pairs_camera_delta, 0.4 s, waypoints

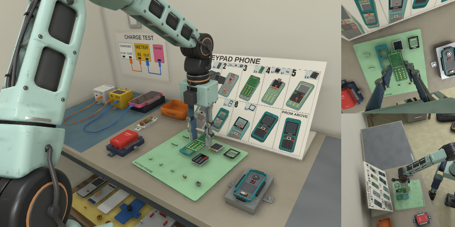R 94 72 788, 9 90 43, 74 23 -63, 43. Camera 493, -9 -90 -43

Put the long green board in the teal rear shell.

position x=+81 y=+51 z=-114 rotation rx=-0.8 ry=-2.2 rz=-1.0 grip=-4
